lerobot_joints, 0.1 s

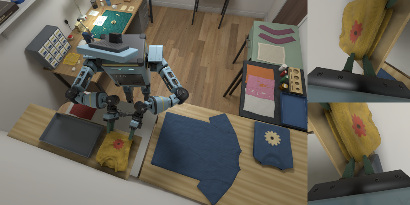R joints 101 16 -83 103 34 -97 8, 564 -32 391, 83 -10 -55, 51 -27 82, 26. L joints 88 38 -66 108 43 -67 -29, 598 116 391, 79 -29 -54, -56 -1 -83, 26. Torso joints 503. Base. Camera 834 357 1382, -45 -10 -89, -8 99 -7
{"right_j1.pos": 100.6, "right_j2.pos": 15.8, "right_j3.pos": -82.8, "right_j4.pos": 103.0, "right_j5.pos": 33.6, "right_j6.pos": -97.2, "right_j7.pos": 8.2, "right_grip.pos": 23, "left_j1.pos": 87.7, "left_j2.pos": 38.1, "left_j3.pos": -66.3, "left_j4.pos": 108.3, "left_j5.pos": 42.5, "left_j6.pos": -67.1, "left_j7.pos": -29.1, "left_grip.pos": 24, "t1.pos": 502.8, "forward.pos": 0.0, "left.pos": 0.0, "turn_left.pos": 0.0}

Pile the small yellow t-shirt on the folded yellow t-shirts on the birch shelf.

{"right_j1.pos": 100.8, "right_j2.pos": 15.6, "right_j3.pos": -82.1, "right_j4.pos": 105.3, "right_j5.pos": 34.5, "right_j6.pos": -99.5, "right_j7.pos": 9.0, "right_grip.pos": 23, "left_j1.pos": 87.9, "left_j2.pos": 39.5, "left_j3.pos": -65.7, "left_j4.pos": 111.2, "left_j5.pos": 43.8, "left_j6.pos": -69.0, "left_j7.pos": -28.2, "left_grip.pos": 24, "t1.pos": 502.9, "forward.pos": 0.0, "left.pos": 0.1, "turn_left.pos": 0.0}
